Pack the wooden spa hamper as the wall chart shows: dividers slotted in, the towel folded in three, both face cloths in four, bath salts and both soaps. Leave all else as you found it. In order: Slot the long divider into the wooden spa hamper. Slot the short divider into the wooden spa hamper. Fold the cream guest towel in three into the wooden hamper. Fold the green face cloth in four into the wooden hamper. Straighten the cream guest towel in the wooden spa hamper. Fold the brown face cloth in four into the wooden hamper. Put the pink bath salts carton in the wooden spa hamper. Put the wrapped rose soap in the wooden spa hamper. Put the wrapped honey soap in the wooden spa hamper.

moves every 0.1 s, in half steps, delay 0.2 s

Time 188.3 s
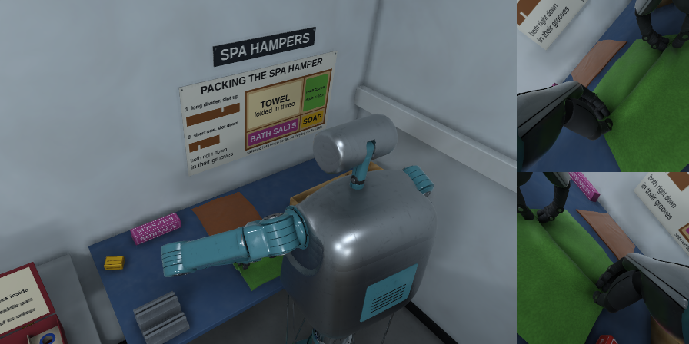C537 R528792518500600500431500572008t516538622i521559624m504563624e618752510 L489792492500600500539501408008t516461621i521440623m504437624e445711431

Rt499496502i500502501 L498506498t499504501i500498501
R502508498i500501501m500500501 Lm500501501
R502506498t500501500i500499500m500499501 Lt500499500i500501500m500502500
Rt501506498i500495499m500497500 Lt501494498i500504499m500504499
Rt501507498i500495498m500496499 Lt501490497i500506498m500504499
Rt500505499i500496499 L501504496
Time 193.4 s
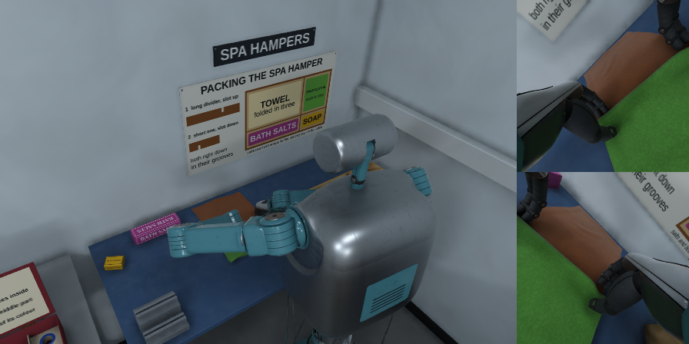C537 R508790550500600500445500584030t515524624i521569625m504569626e595733531 L468790524500600499556499417030t515476625i521431625m504430625e447709447

R500496500 L500494500
R500492500 L498490500
R500482500500498500500 L498482500e494484499
R498470498500494500500 L498470498
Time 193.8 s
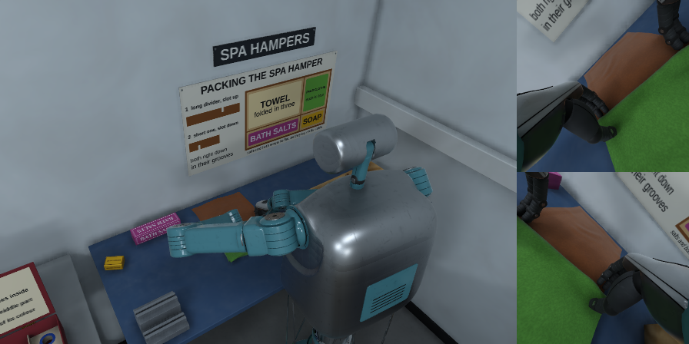C537 R508789550500600500445500584030t515524624i521570625m504569626e595733531 L468789524500600499556499417030t515476625i521431625m504430625e446708447

R495466489500482500500e507484521 L493460491500504500500
R491474479500462500500 L484458482500508500500
R484486467500440500500t500495500i500505500m500505500 L476462472500510500500
R480496457500424500500t500492500i500507500m500508500 L468466467500512500500
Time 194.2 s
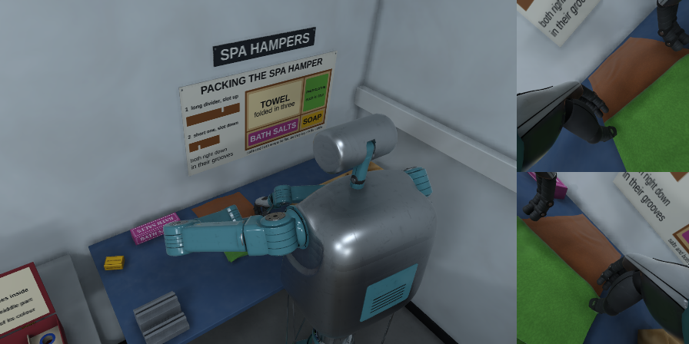C537 R507782548500600500433500575030t515524624i521570625m504569626e597730535 L466781522500600499553499415030t515476625i521431625m504430625e444703443

R478500453500416500500 L467468463500514500500
R478502453498412500500 L465468461500514500500
R476502452498412500500 L465470461498514498500
R476502452498412500500 L465470461498514498500
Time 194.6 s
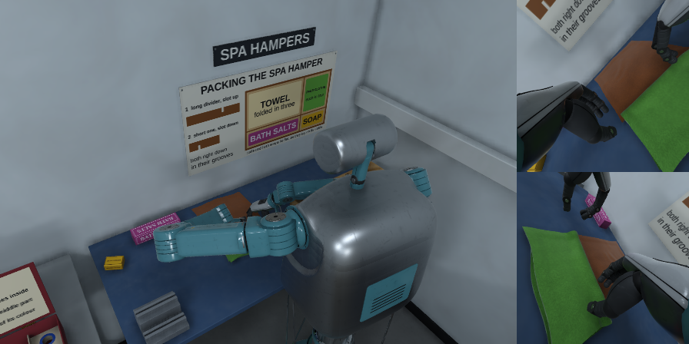C537 R502782538501600500403501524044t515517624i521576626m504577626e598725540 L459774514500600499545500411030t515476625i521431625m504430625e440697431

R478504454498414500500 L467470461500514500500
R480506457498420500500 L469470463500514500500
R483512463498436502500 L476476472500510500500
R487522476498458502500 L482486483500506500500
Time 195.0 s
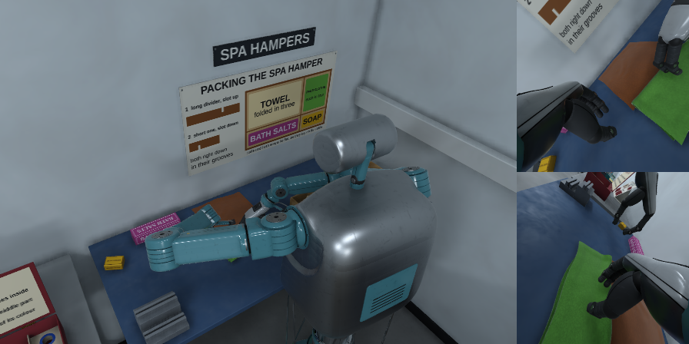C537 R498783529501600500407501463045t515517624i521576626m504577626e588719539 L452767506500600499535499406030t515476625i521431625m504430625e440691419

R494526487500478500500 L491494491500504500500
R499520496
R500512498500498500500
hold
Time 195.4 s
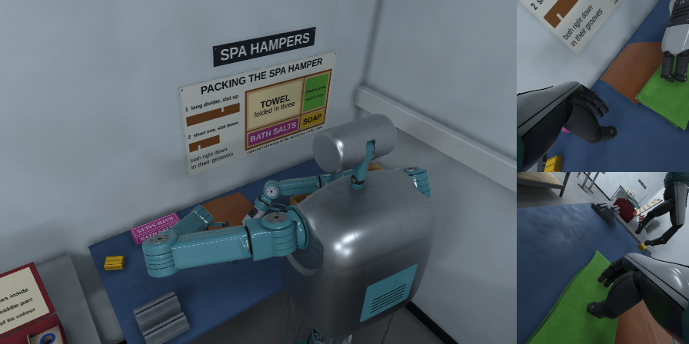C537 R496788525500600500416500445045t515517624i521576626m504577626e583721534 L449765504500600499532499405030t515476625i521431625m504430625e440689415

R500502500
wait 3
R497500504
R495500505
R493500507500502500500
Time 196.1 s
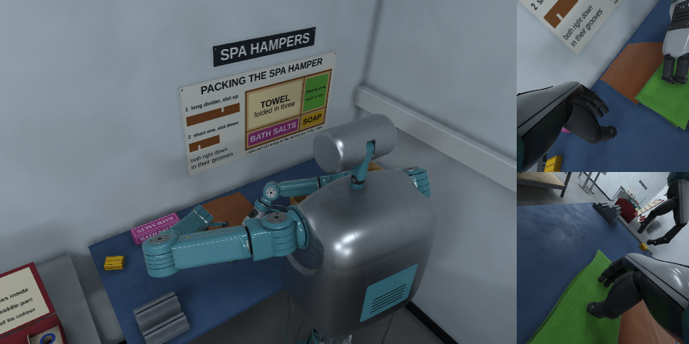C537 R496788525500600500416500445045t515517624i521576626m504577626e582721534 L449765504500600499532499405030t515476625i521431625m504430625e440689415

R491502509500504500500
R491504509500504500500
R493504505500504500500
hold
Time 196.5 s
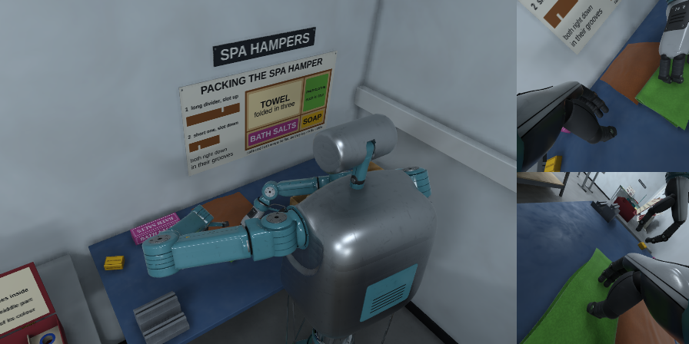C537 R494789527500600500415500447045t515517624i521576626m504577626e580721532 L449765504500600499532499405030t515476625i521431625m504430625e440689415

hold
hold
R500504500
R500510500
R500512500
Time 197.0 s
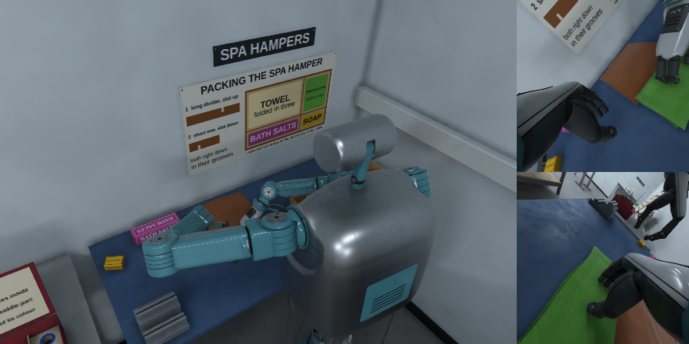C537 R494789527500600500415500448045t515517624i521576626m504577626e580721532 L449765504500600499532499405030t515476625i521431625m504430625e440689415

R500512500
R500510500t500506500i500495500m500494500
hold
R502506502t500506500i500495500
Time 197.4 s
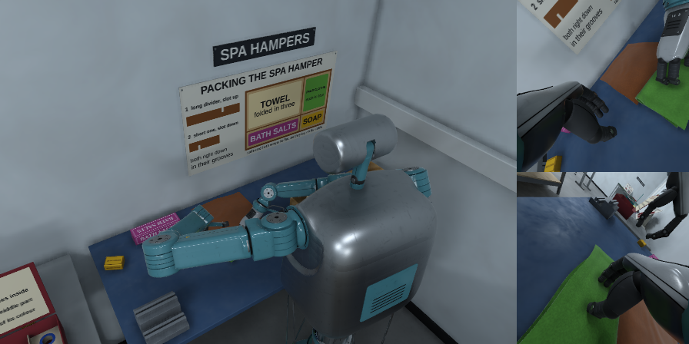C537 R493791527500600500415500448045t515516624i521576625m504576625e579722531 L450765504500600499532499405030t515476625i521431625m504430625e440689415

Rt500501500i500499500m500499500
Rt500507499i500495499m500497499
Rt501513497i500492498m500495498
Rt501516497i500490498m500494499
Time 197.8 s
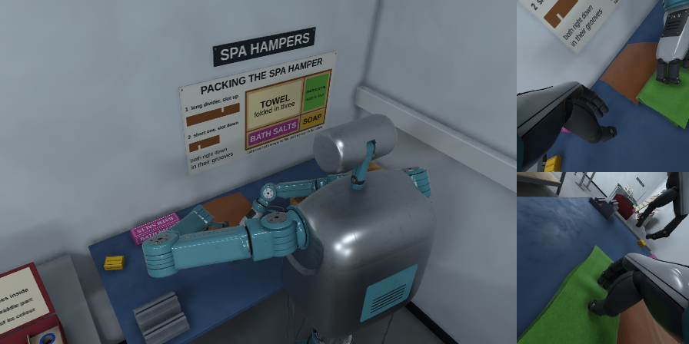C537 R493791527500600499415500448036t515521625i521572625m504572625e579722531 L449765504500600499532499405030t515476625i521431625m504430625e440689415

Rt501513497i500492498
R502506500i500494499m500497500
Rt500506499i499494499m500496500
hold
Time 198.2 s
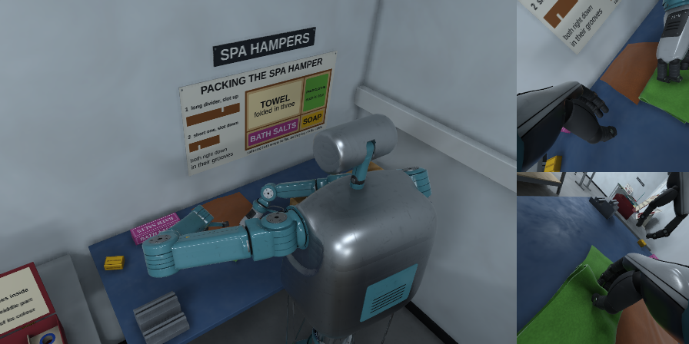C537 R493791527500600500415500448013t516536622i521563623m504565624e579722531 L449765504500600499532499405030t515476625i521431625m504430625e440689415

Rt500506499i500494499m500497500
R502508502i500493499m501496500
Rt501507498
R504506503i500493498m500496499
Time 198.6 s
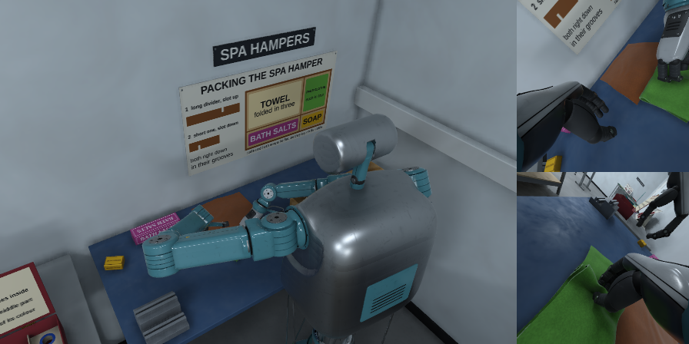C537 R493791527500600500415500448009t516537622i521561624m504562624e579722531 L450765504500600499532499405030t515476625i521431625m504430625e440689415

Rt501508498i500493498m500496499
hold
Rm500496499
Rt500509498i499492498
hold
Rt500509497m500495499
Rt501510497i500491497
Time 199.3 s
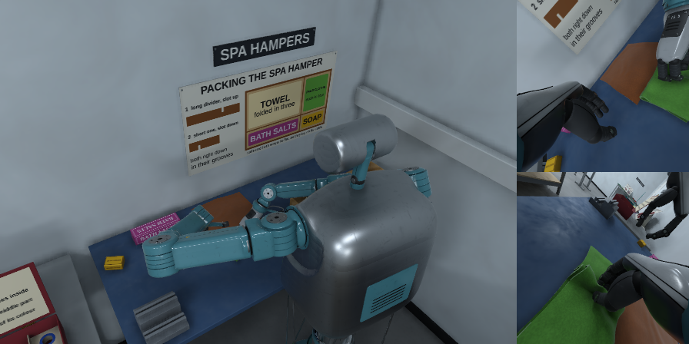C537 R493791527500600499415500448007t516538623i521560625m504561625e579722531 L450765504500600499532499405030t515476625i521431625m504430625e440689415

R500498500500500500500
R502496502m500495498
R506486503i499490497
R504466503500502498500
R504440503502504498500t501511496m501495498e517470537
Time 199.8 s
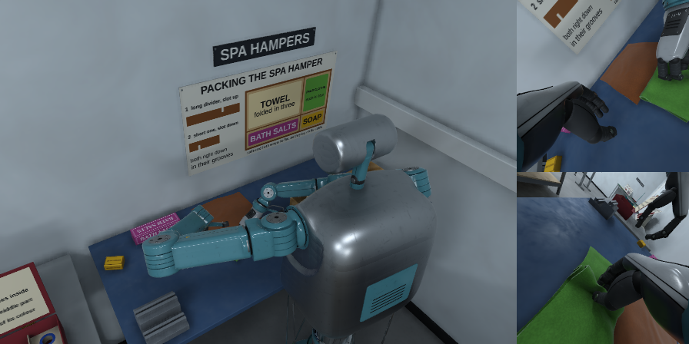C537 R494790527500600499415500448007t516538623i521559625m504560625e580721532 L449765504500600499532499405030t515476625i521431625m504430625e440689415

R505418505502506500500e526458548
R513404508500512500500e533454551
R522396515498516500500e539452550
R535400527500520500500
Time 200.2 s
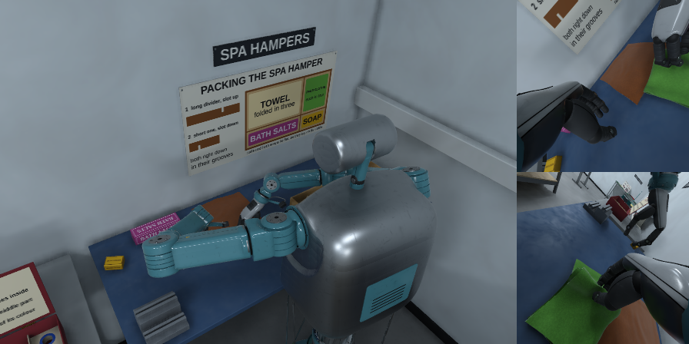C537 R495773529500600501412501452007t516538623i521559625m505559625e585714541 L449765504500600499532499405030t515476625i521431625m504430625e440689415

R551416541500524500500 L500500500
R568438560498526500500
R586458577498528500500
R597470584500530498500e607480531
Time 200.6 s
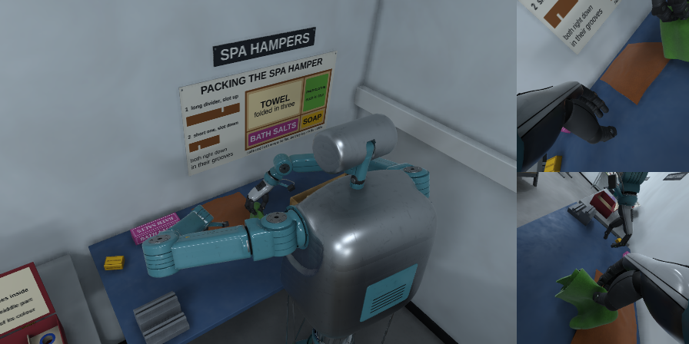C537 R506755537500600501405500468006t515537623i521559625m505559625e599705551 L449765504500600499532499405030t515476625i521431625m504430625e440689415

R599476587500532498500e608476523
R599478589500532500500e605478513
R601478589498530500500e602480504
R601478589498530500500e595480497
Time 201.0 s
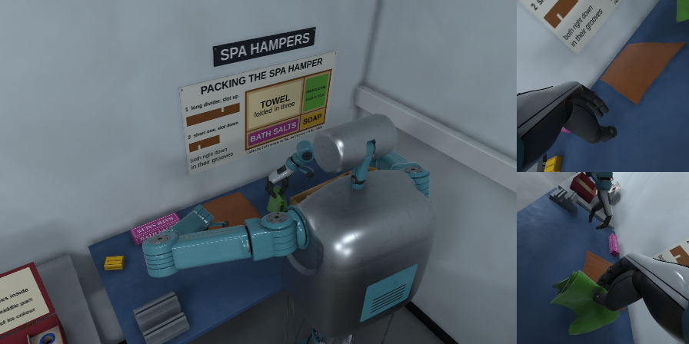C537 R527750555500600501400500491006t514537623i521558625m505559625e622701556 L449765504500600499532499405030t515476625i521431625m504430625e440689415

R601478589500530498500e588478492
R603480589500532498500
R605484586500532500500
R608490582500532500500
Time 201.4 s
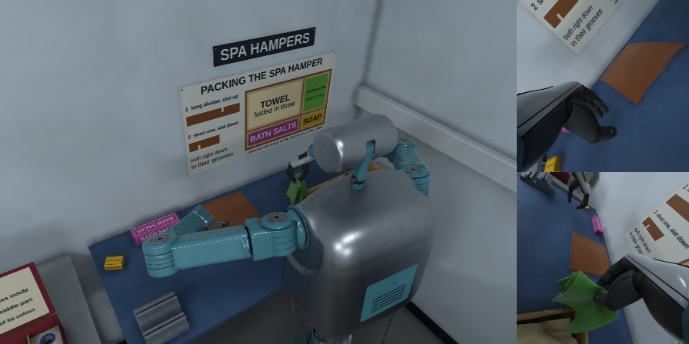C537 R549745574500600500401500513006t513537623i521558625m505559625e642697554 L449765504500600499532499405030t515476625i521431625m504430625e440689415

R610494576500534498500
R613498574500534498500
R613500574500534500500e561480470
R615502575500536500500
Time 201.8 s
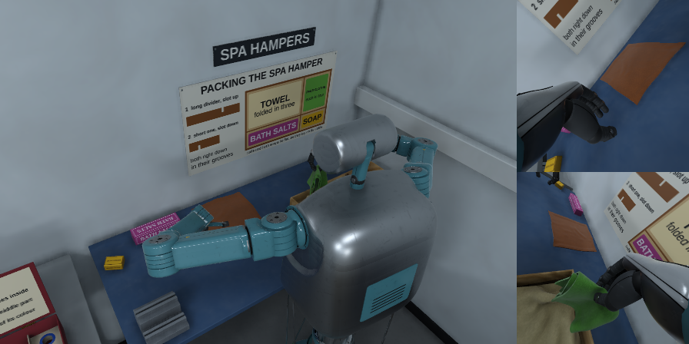C537 R573743590500600500407500537006t513537623i521558625m505559625e658694548 L449765504500600499532499405030t515476625i521431625m504430625e440689415

R615500575502536498500
R615502573500534498500
R615502573500534500500
R613502573502534500500
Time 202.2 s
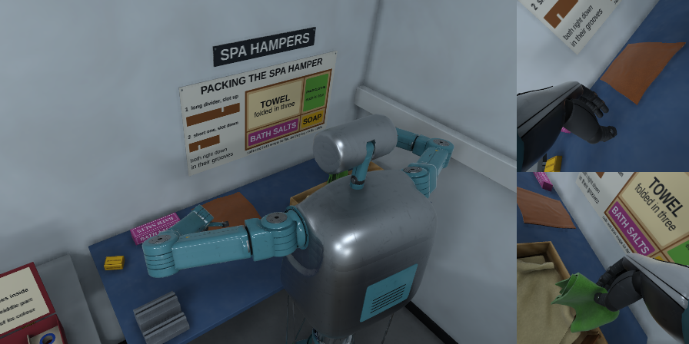C537 R597744606501600500420500560006t512538623i521557625m505559625e668691542 L449765504500600499532499405030t515476625i521431625m504430625e440689415

R609502570502534498500m500495498
R600504565500530498500
R587506557500524500500
R570508548500516500500e491496505
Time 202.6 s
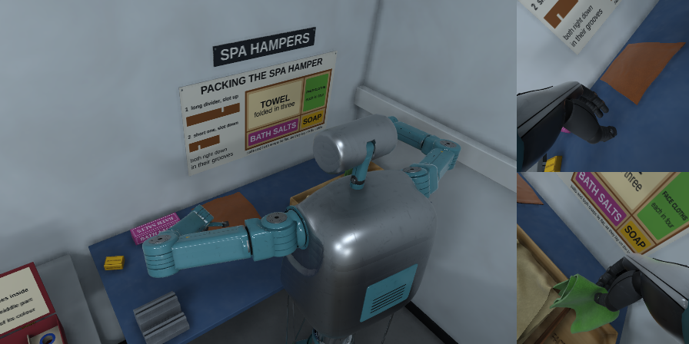C537 R621744621500600500436500577006t512538623i521557625m505559625e670690540 L449765504500600499532499405030t515476625i521431625m504430625e440689415

R555508536502510498500
R539506526502506498500
R524506516500504498500
R511502510
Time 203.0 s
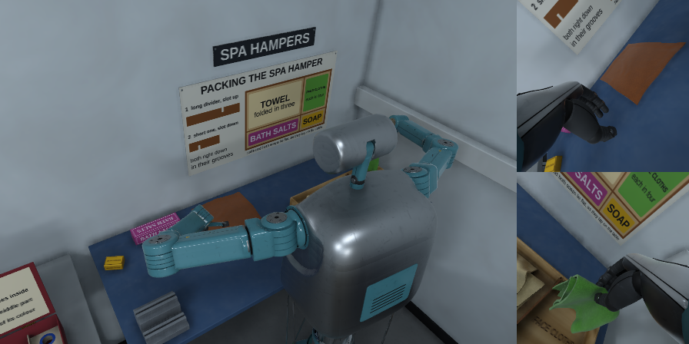C537 R633746628500600500443500582006t512538623i521557625m505559625e668690541 L449765504500600499532499405030t515476625i521431625m504430625e440689415

R503500505
hold
hold
hold
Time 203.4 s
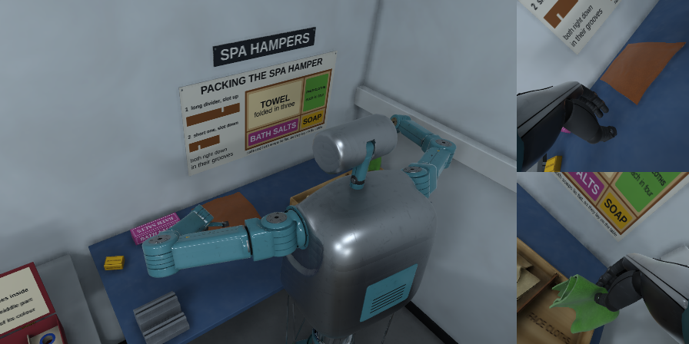C537 R635746630501600500444500583006t512538623i521557625m505559625e667691542 L449765504500600499532499405030t515476625i521431625m504430625e440689415

hold
hold
hold
hold
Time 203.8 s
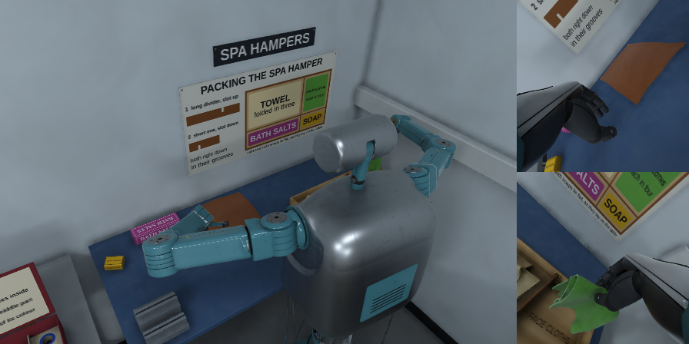C537 R635746630501600500444500583006t512538623i521557625m505559625e667691542 L449765504500600499532499405030t515476625i521431625m504430625e440689415

hold
hold
hold
hold
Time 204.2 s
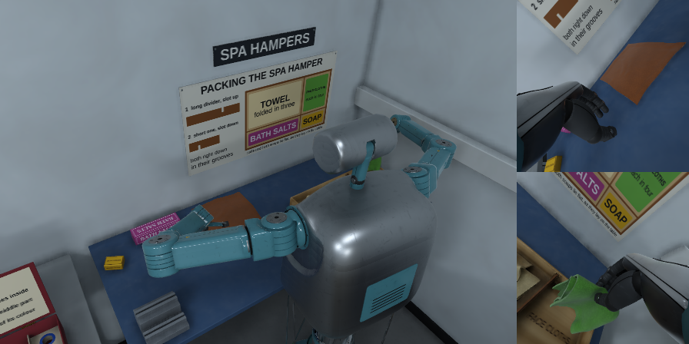C537 R635746630501600500444500583006t512538623i521557625m505559625e667691542 L449765504500600499532499405030t515476625i521431625m504430625e440689415

R500502500
R500510500
R500524500500502502500
R498542500
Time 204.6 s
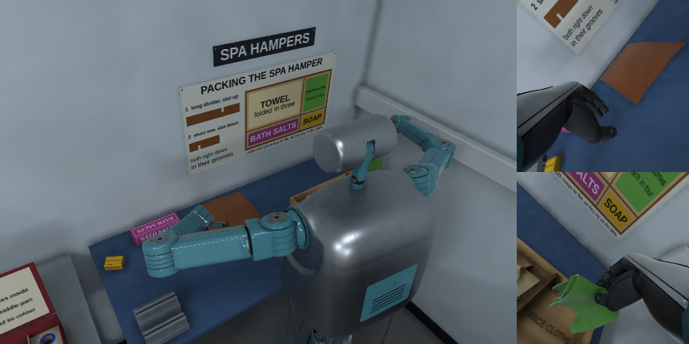C537 R635747630501600500444500583006t512538623i521557625m505559625e667691542 L449765504500600499532499405030t515476625i521431625m504430625e440689415

R498558500
R501564496
R506562489
R520552473
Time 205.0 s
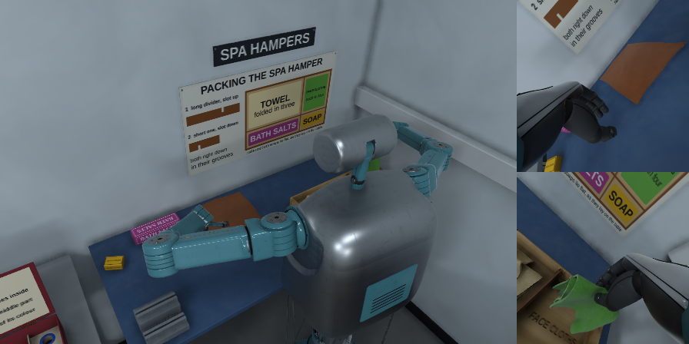C537 R635758629500600500444500583006t512538623i521557625m505559625e666695542 L449765504500600499532499405030t515476625i521431625m504430625e440689415

R530544456500498500500
R536540448
R536542448
R533544454
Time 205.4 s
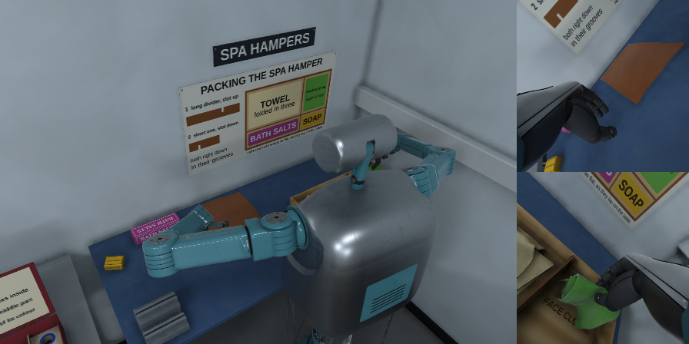C537 R640768621500600500444500583006t512538623i521557625m505559625e672697537 L449765504500600499532499405030t515476625i521431625m504430625e440689415

R528544458
R523542467
R518542474
R515540480
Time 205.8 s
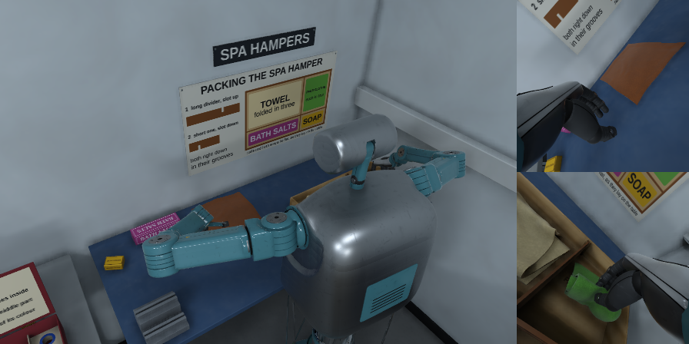C537 R646778612500600500444500583006t512538623i521557625m505559625e677697532 L449765504500600499532499405030t515476625i521431625m504430625e440689415

R513538482
R510528487
R505518491
R503508494t504505498i500498498m500499499
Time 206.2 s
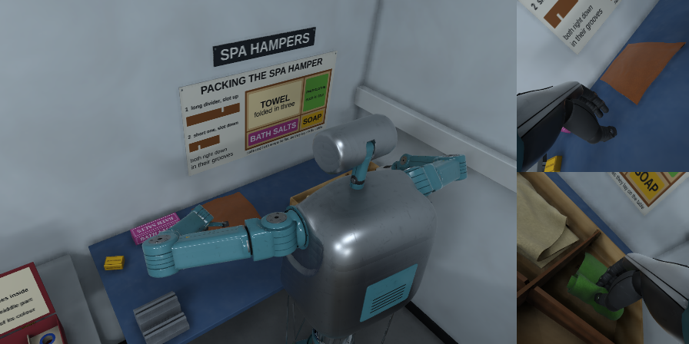C537 R649785609500600500444500583006t512538623i521557625m505559625e677699531 L449765504500600499532499405030t515476625i521431625m504430625e440689415

Rt504493501i500507500m499507500
R500500500t504485502i500514501m499512501
Rt503485502i500513501m500512501
Rm500507501
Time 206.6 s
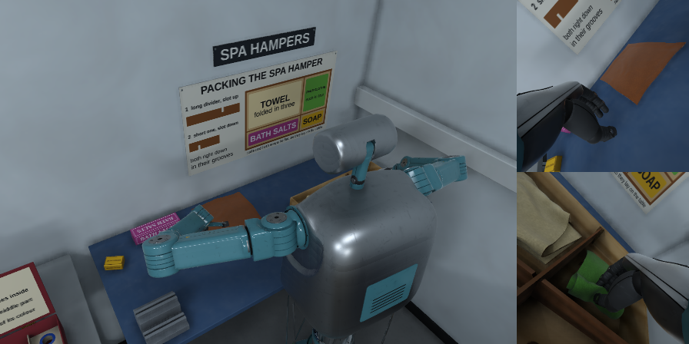C537 R649786608500600500444500583019t515531624i521564625m504565625e677699530 L449765504500600499532499405030t515476625i521431625m504430625e440689415

Rt500496500m500502500
hold
hold
hold
hold
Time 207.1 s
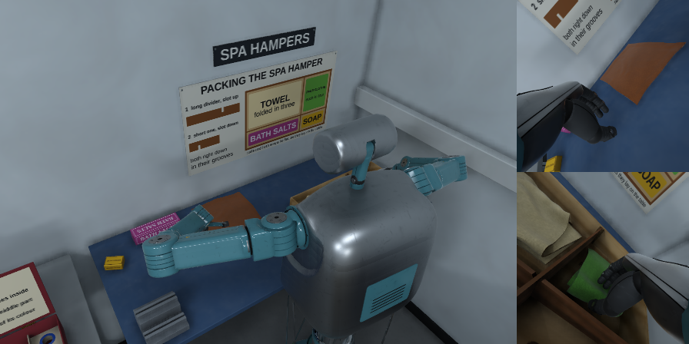C537 R649786608500600500444500583035t516522624i521572625m504572625e677699531 L449765504500600499532499405030t515476625i521431625m504430625e440689415

hold
R500498500
R500492500
R500486500
R500472500
R502456500
R500442500
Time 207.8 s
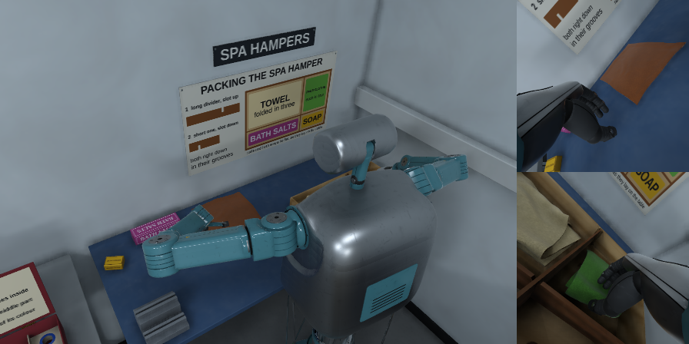C537 R649783608500600500444500583035t516522624i521572625m504572625e678697530 L449765504500600499532499405030t515476625i521431625m504430625e440689415

R500434500
R500434500
R500440500
R500456500
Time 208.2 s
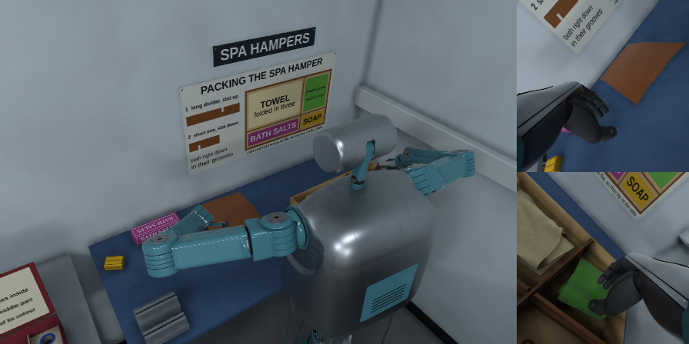C537 R649770608500600500444500583035t515522624i521572625m504572625e682690527 L449765504500600499532499405030t515476625i521431625m504430625e440689415

R500472500
R500486500i500499500
hold
R500500500
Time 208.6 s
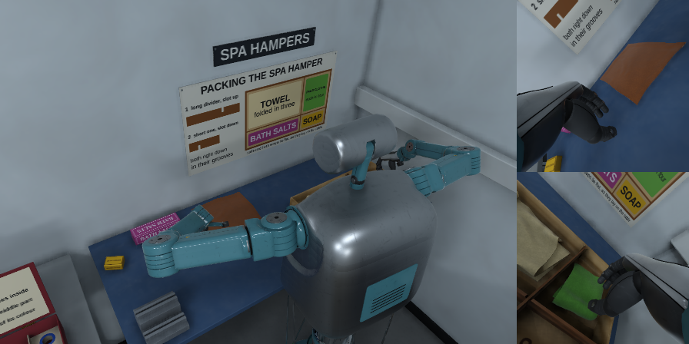C537 R649763608500600500444500583035t515522624i521572625m504572625e683687526 L449765504500600499532499405030t515476625i521431625m504430625e440689415

hold
R496502499t500501500
R480502497502500502500t500505499i500498499m500498499
R460502496504500503500t500502500i500499500m500499500
R428504496505498505500t500503500i500498500m500499500
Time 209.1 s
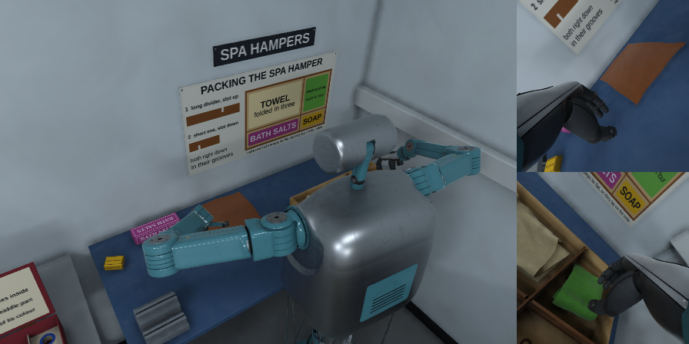C537 R648763608499600501444499583033t516523624i521571625m504571625e683687526 L449765504500600499532499405030t515476625i521431625m504430625e440689415

R398506494507496505500t500506499i500496500m500498500
R384506492509496505500t500499500i500500501m500499500
R380506491509498507500i500502500m500501500e474524527
R384508492509498507500i500502500m500501500e469524530
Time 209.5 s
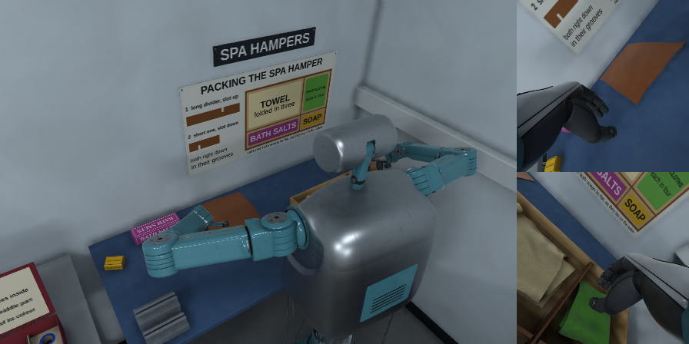C537 R628764607496600506442493581027t516527624i521568625m504569625e680691529 L449765504500600499532499405030t515476625i521431625m504430625e440689415

R392512493509498507500e466532529
R412524492
R434536493504500503500
R456542496
